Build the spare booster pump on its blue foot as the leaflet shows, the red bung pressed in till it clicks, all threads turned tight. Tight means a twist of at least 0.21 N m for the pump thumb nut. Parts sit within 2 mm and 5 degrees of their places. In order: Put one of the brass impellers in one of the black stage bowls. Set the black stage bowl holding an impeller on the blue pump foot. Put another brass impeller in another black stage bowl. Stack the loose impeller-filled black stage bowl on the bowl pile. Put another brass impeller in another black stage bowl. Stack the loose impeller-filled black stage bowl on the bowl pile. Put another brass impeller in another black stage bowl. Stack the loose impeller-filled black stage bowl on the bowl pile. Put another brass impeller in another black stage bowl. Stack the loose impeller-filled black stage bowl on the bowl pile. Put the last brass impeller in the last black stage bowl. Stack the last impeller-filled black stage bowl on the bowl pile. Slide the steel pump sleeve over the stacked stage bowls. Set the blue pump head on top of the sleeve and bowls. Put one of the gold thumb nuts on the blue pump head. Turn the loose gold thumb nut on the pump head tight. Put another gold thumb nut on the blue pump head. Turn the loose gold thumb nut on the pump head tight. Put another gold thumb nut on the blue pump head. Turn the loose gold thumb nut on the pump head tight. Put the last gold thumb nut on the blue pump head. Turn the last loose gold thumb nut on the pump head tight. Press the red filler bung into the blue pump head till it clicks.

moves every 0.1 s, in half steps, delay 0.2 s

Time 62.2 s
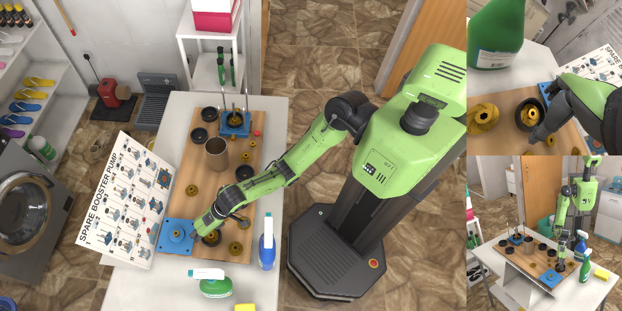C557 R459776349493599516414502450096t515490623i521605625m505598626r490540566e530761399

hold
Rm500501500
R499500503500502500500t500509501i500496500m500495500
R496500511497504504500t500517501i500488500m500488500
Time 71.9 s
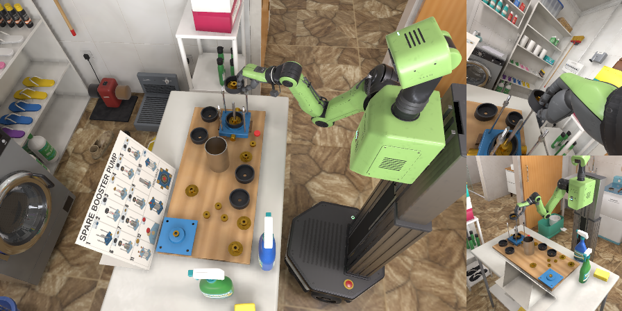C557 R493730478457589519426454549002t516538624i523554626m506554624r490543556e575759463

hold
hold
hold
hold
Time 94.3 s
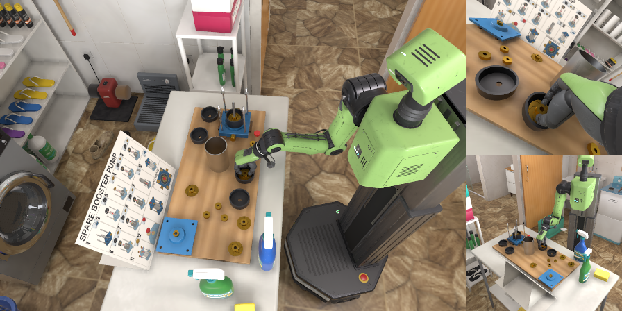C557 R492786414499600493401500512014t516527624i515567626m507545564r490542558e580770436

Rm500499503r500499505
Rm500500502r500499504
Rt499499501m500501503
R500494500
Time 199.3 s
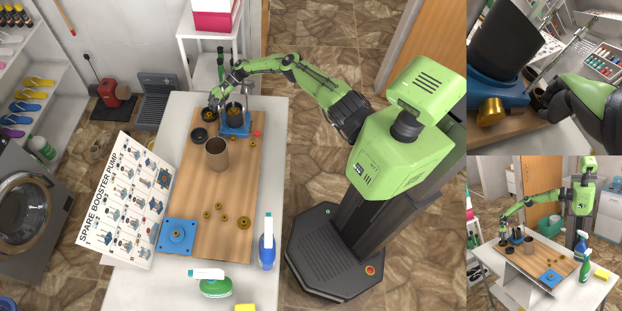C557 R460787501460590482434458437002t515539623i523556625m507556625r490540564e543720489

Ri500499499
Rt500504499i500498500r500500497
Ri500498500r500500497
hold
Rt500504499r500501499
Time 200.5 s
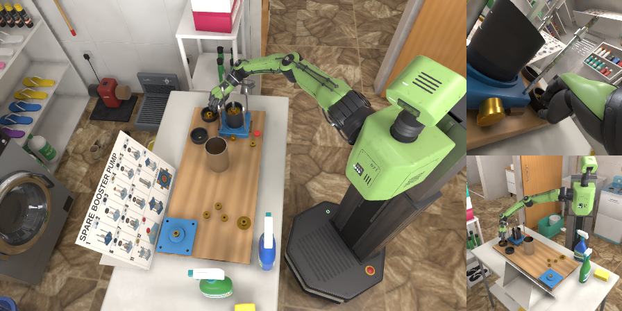C557 R460786501461590482434458437007t515536624i523559625m507559625r490541559e543719489

Rt500498500i500501500r500500505
Ri500501500r500500505
Rt500498500
hold
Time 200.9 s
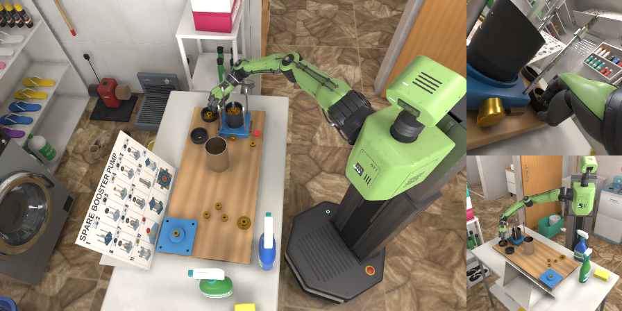C557 R460786501460590482434458437014t515533624i523561625m507563625r490540564e543719489

hold
hold
R500486500500496500500
R498474501500494500500
R497466504500492500500
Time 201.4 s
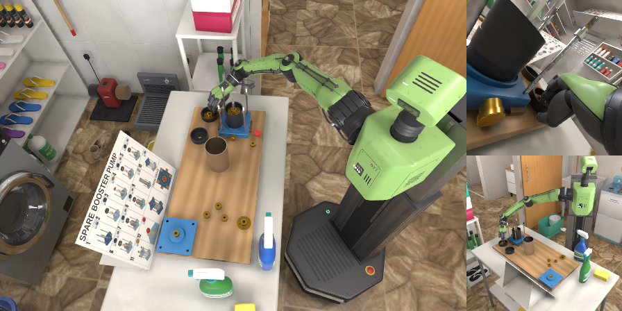C557 R460786501461590481434458437016t515531624i523562625m507563625r490540566e543719489

R499466503500492500500
R498474501500494500500
R500488500500496500500
R500494500
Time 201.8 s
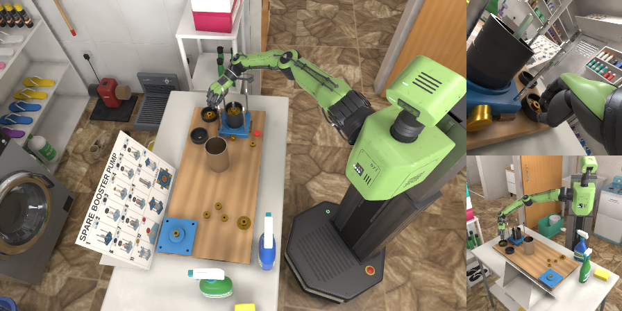C557 R459779501462590479438458433016t515531624i523562625m507563625r490540566e541716489

hold
hold
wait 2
R501516497500504500500
R503530496500508500500
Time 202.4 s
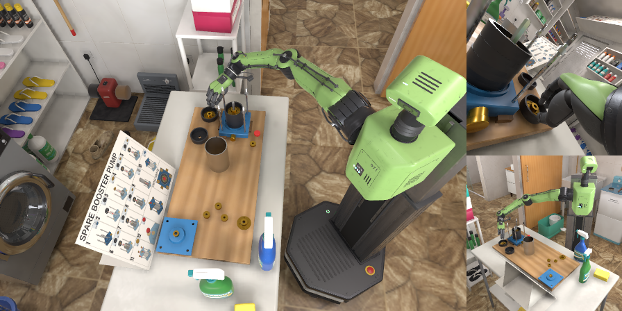C557 R459778501462590479439458433016t515531624i523562625m507563625r490540566e540715489

R503534496500508500500
R503530496500508500500
R501520497500506500500
R502510499
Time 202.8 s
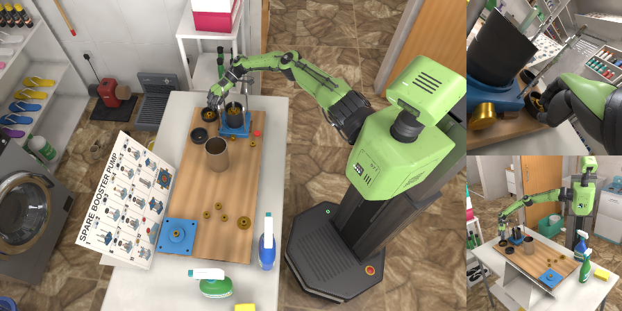C557 R460784501461590481436458436016t515531624i523562625m507563625r490540566e542719489

R500504500
hold
R500500500500500500500
Rt500503500i500497500m499495500
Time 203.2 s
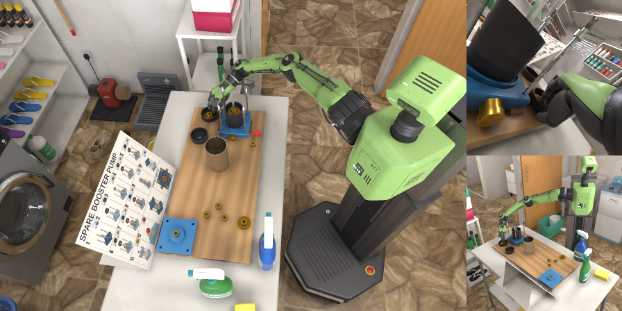C557 R460786501460590482434458437016t515531624i523562625m507563625r490540566e543719489

Ri500496500
Rt500504501m500495500
Rt500503500i500496500m500496499
Rt500504500i500497500m500498500
Ri500499500m500498499
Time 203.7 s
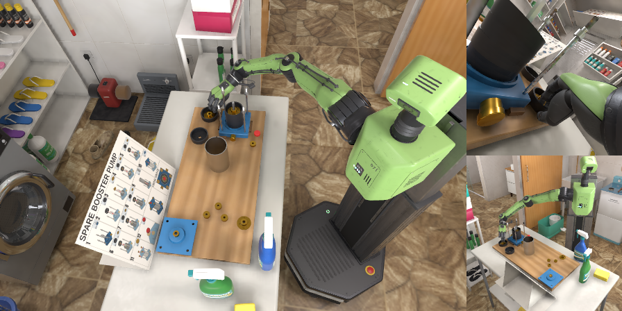C557 R460786501460590482434458437010t515534624i524559625m506558625r490540566e543719489

Rt501506498i500498499m500496498r500500498
Rt501508497i499497498m500495497r500500497
Rt500504498i500499499m500497499
Rt500503499i500499500r500500497
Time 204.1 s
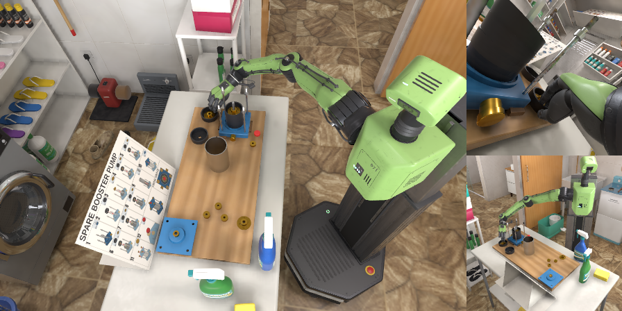C557 R460786501460590482434458437003t515538624i524556625m506556625r490540565e543719489

Rm499497499r500500497
hold
Rt500504499r500500497
Rt500503499
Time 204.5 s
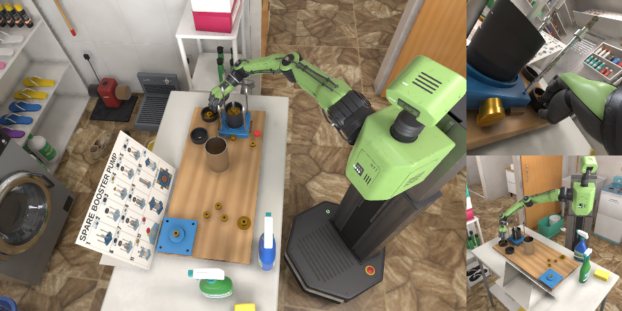C557 R460786501460590482434458437002t515538623i524555625m506555625r490541560e543719489

Rt500501500m500499500r500500501
Rt500499500i500501500m500501500
Rt500498500i500503500m500502500
Rt500496500i500504500m500504500
Ri500504500
Ri500503500m500504500r500500501
Rt500498500i500502500r500500503
Rt500498500i500502500m500502500r500500504
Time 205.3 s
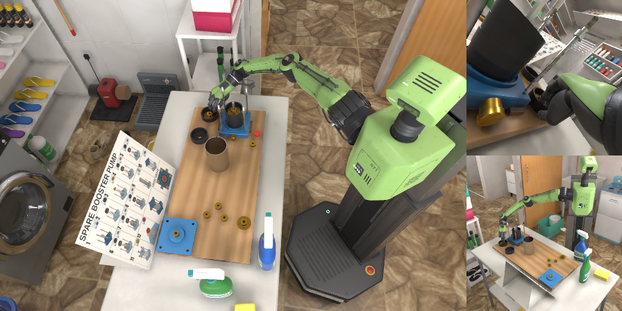C557 R460786501460590482434458437009t515535624i524559625m506559625r490541561e543719489

Rt500498501i500502501
Rt500498501r500500502
hold
Rr500500501
R500498500
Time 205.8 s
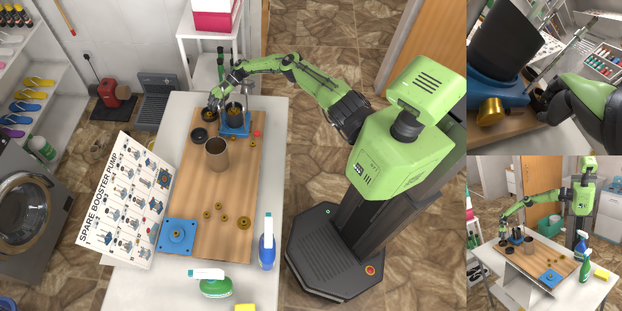C557 R460786501460590482434458437016t515531625i524563626m506562625r490540565e543719489

R498488501500498500500
R498474501500494500500
R499466503500492500500
R499466503500492500500
R500476500500494500500
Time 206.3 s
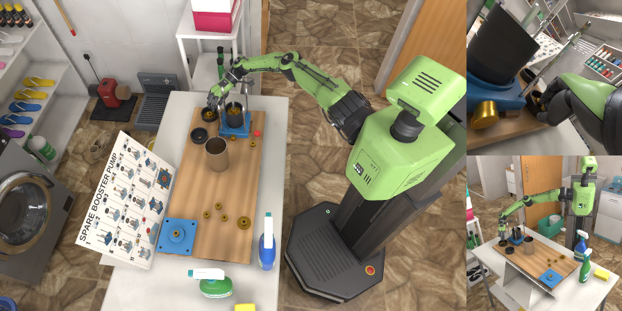C557 R460782501461590480437458435016t515531625i524563626m506562625r490540566e541717489

R500486500500496500500
hold
hold
hold
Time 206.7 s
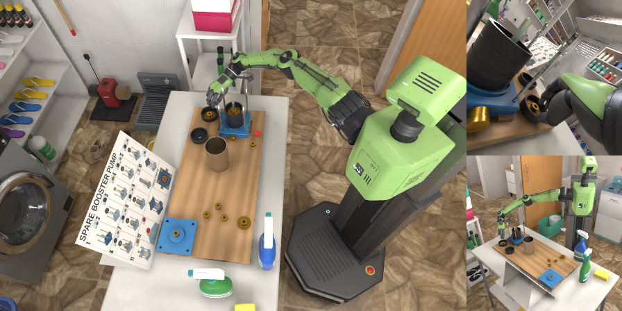C557 R459778501462590479439458433016t515531625i524563626m506562625r490540566e540715489

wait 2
R502514499500504500500
R504530498500508500500
R503534496500508500500
R503530496500508500500
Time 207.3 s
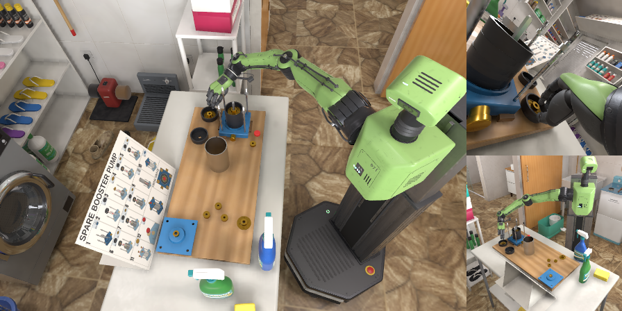C557 R460781501461590480437458435016t515531625i524563626m506562625r490540566e541717489

R501520497500506500500
R502510499
R500504500
hold
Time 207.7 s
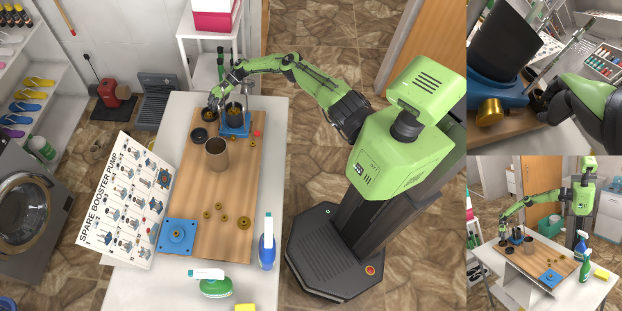C557 R460786501461590481434458437016t515531625i524562626m506562625r490540566e543719489

hold
Rt500505500i500495500m500496500
Rt500506500i500494500
Ri500494500m500495500
Rt500503499i500498499m500499500
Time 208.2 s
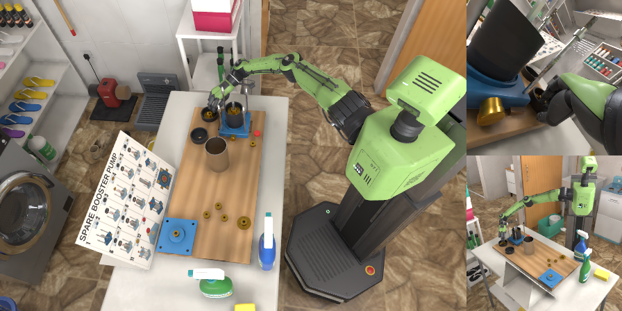C557 R460786501460590482434458437015t515532625i524562626m506561625r490540566e543720489

Rt501507498i499496499m500497499r500500498
Rt501510497i499495498m500495498r500500497
Rt501507498m500496498
Rt500504499i500497499m500497499r500500497
Rt500504499r500500497
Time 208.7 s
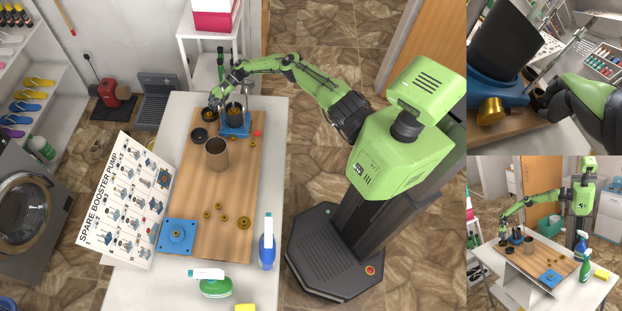C557 R460786501460590482434458437001t515540624i523555625m506556625r490541563e543720489

hold
Rt500505498r500500497
Rt500504499m500498499
Rt500501500i500499500m500499500r500500501
Rt500499500i500501500m500501500
Rt500498500i500502500m500502500
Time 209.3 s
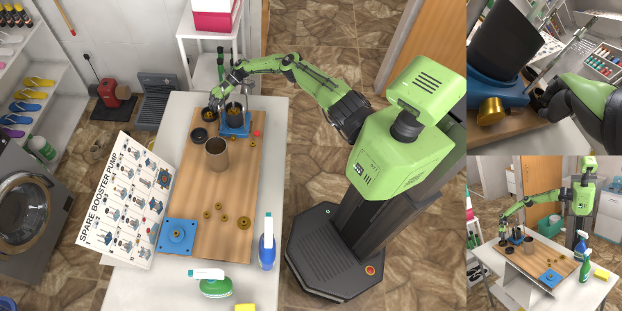C557 R460786501460590482434458437003t515539624i524556625m506557625r490541561e543719489

Rt500496500i500504500m500504500
Rt500495500i500505500m500505500
Rt500495500r500500502
Rt500496500i500503500m500502500r500500504
hold
Rr500500503
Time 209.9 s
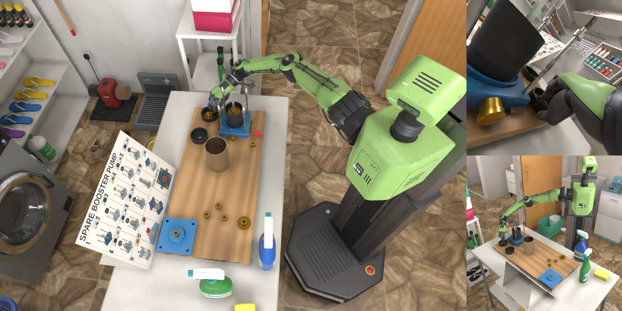C557 R460786501460590482434458437013t515533624i524561625m506562625r490540562e543719489

hold
hold
R500496500
R500484500e500484500
R500468500e500468500
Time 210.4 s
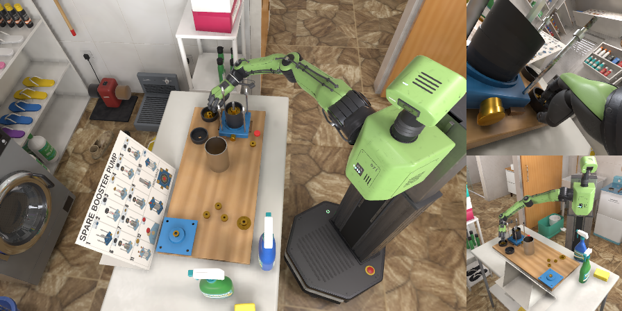C557 R460786501460590481434458437015t515532624i524562625m506562625r490540566e543720489

R502454499e498456501
R501446497e498450501
R501446497e498450501
R502454499e500454500
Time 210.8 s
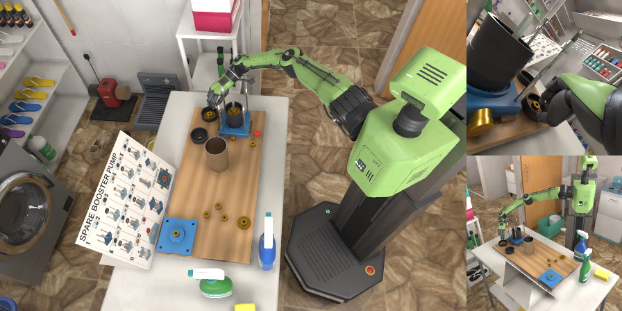C557 R460777501461590481435458437015t515532624i524562625m506562625r490540566e542711489

R502454499e500454500
R504454498e500454500
R502460499e502458499
R502476499e504468500
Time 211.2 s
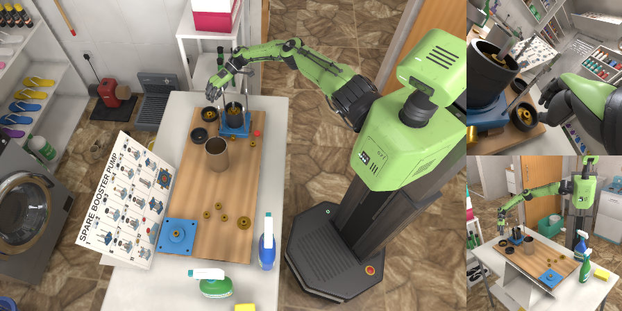C557 R460768501461590481435458437015t515532624i524562625m506562625r490540566e542703489

R501490497e503486501
hold
R498500501
hold
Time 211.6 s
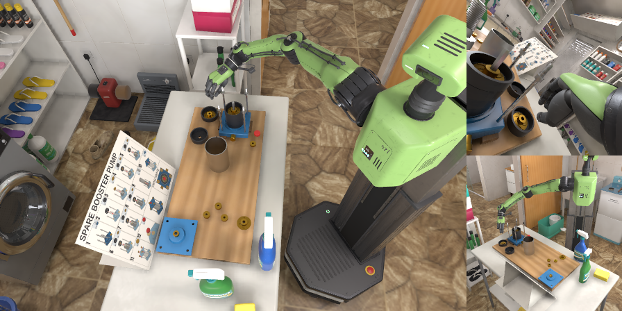C557 R460764501461590481434458437015t515532624i524562625m506562625r490540566e543697489

hold
R501510497499504498500
R501524497499510498500
R503542496496516497500
R504552496494520496500
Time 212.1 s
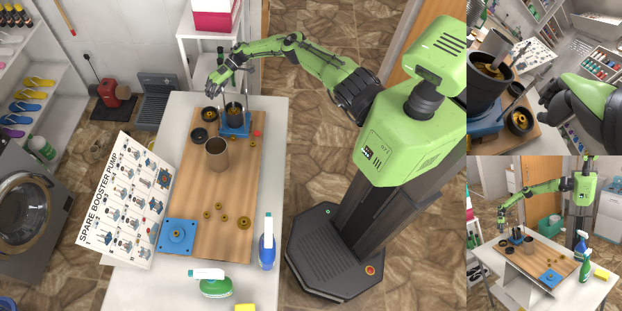C557 R460765501461590482433458438015t515532624i524562625m506562625r490540566e543697489

R505550493494520496500
R504540494496516497500
R503524496499510498500
R501512497499504498500
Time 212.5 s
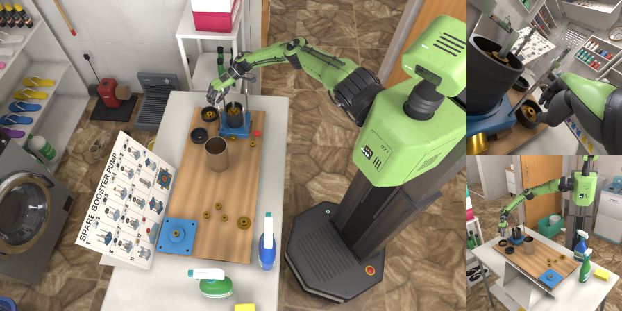C557 R461776500461590484424458450015t515532624i524562625m506562625r490540566e547704488

hold
R502502499
R500500500500500500500
R500500500
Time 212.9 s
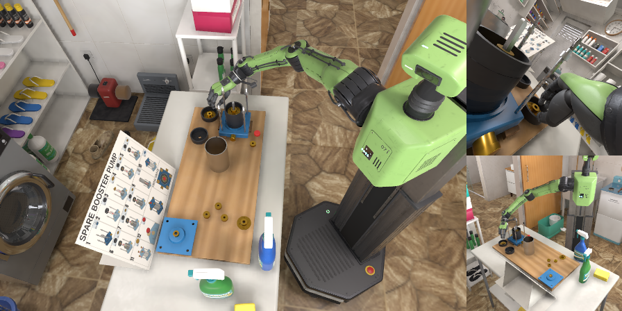C557 R461778499461591485422458453015t515532624i524562625m506562625r490540566e548705488

hold
hold
R501514497500506500500
R503530496500510500500
R503534496500512500500
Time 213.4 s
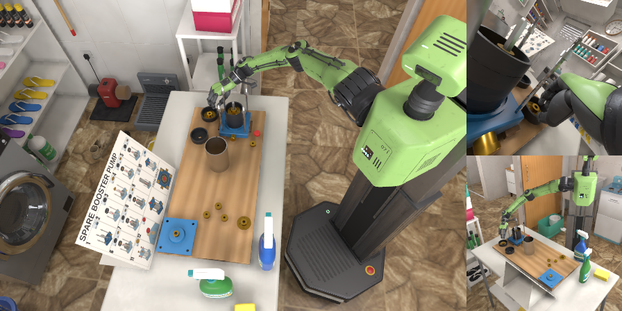C557 R461779499461591485422459453015t515532624i524562625m506562625r490540566e548705488

R500530496500512500500
R500520496500508500500
R501510497500504500500
hold
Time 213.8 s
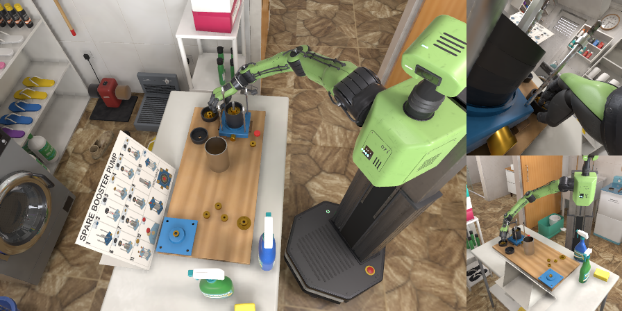C557 R462786498460591488418458460015t515532624i524562625m506562625r490540566e550710487

hold
R500500500t500503500i500496500m500496500
Rt500504500i500495500m500495500
Ri500495500m500495500
Rt500503500i500496500m500496500
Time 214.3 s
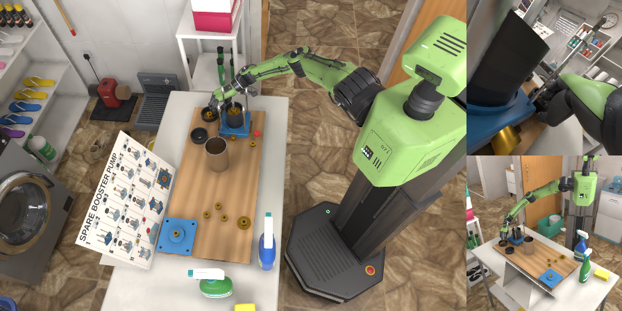C557 R462786498460591488418458461012t515533624i524560625m506560625r490540566e550711486

Rt500499500i500499500m500499500
Rt500504499i499498499m500498499r500500499
Rt501508497i499496498m500496497r500500497
hold
Rt501507498i499496499m499496498r500500497
Rr500500497
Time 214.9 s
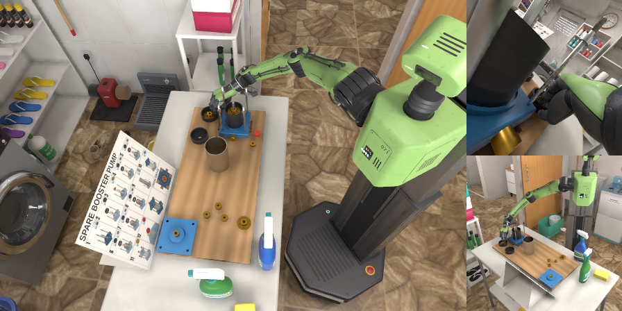C557 R462786498460591488418458461004t515537623i523556625m507557625r490540565e550711486

hold
Rr500500497
Rt501507498m500496499r500501497
R500496500t501508497i500496498m500495498
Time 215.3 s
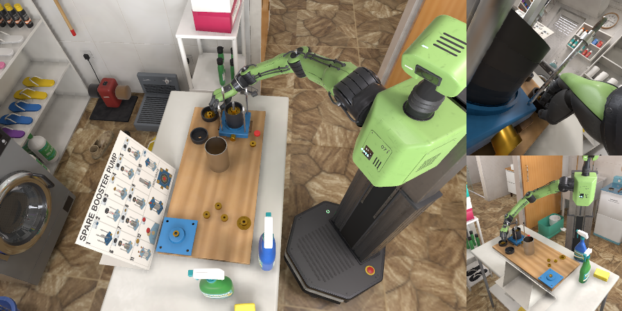C557 R462786498460591488418459461003t515538623i523555625m506556625r490541560e550711486

R499484503500494500500t501509497r500501498
R498468505500490500500i499495498m500495498r500501498
R496452506500484500500
R497444504500482500500
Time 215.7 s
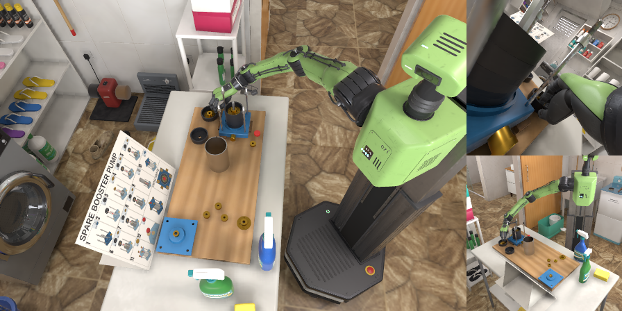C557 R462784499460591488419459459002t515538623i524555625m506556625r490542557e550710487

R499450503500484500500
R499464503500488500500
R500480500
hold
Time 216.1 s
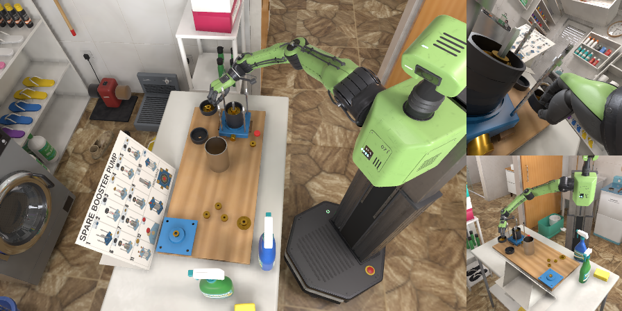C557 R461774500462591483424459450002t515538623i523555625m506556625r490542556e546703489

hold
hold
R502492499e500496500
R500480500e500484500
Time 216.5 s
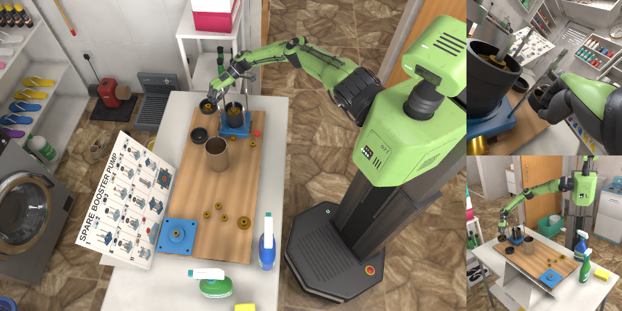C557 R461773500463591482425459448002t515538623i523555625m506556625r490542556e546701489

R500468500e500470500
R501458497e500462500
R501448497e498454501
R502442499e496450502
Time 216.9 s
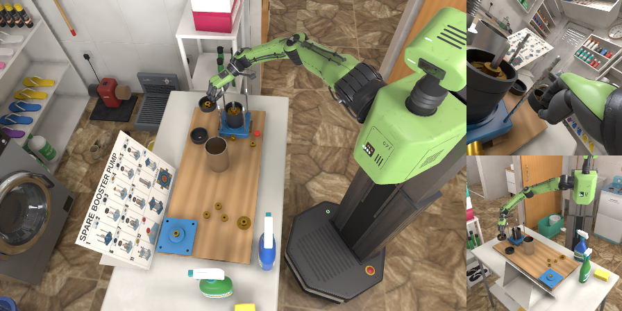C557 R461768500462591482425459449002t515538623i523555625m506556625r490542556e546698489

R502444499501500502500e498452501
R504448498e498454501
R504452498e500456500
R503452496e500454500
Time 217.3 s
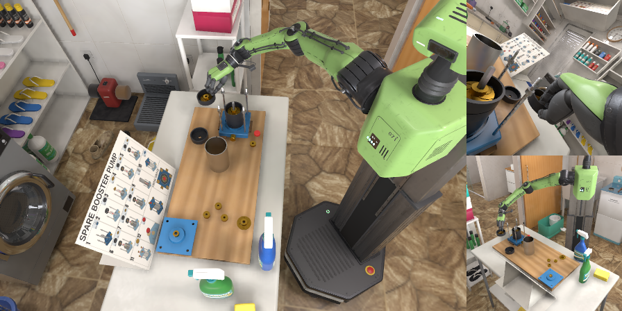C557 R461756500462591482426459448002t515538623i523555625m506556625r490542556e545687489

R503454496e500456500
R504452498e500456500
R504452498e500456500
R501452497e500454500
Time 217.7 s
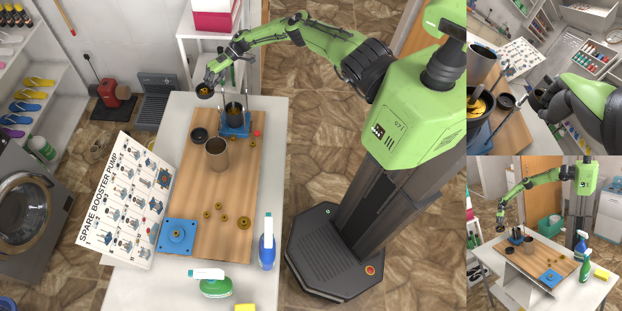C557 R461747500462591482426459448002t515538623i523555625m506556625r490542556e545677489

R501452497e500454500
R504454498e500456500
R504460498e502460499
R504472498e502470499
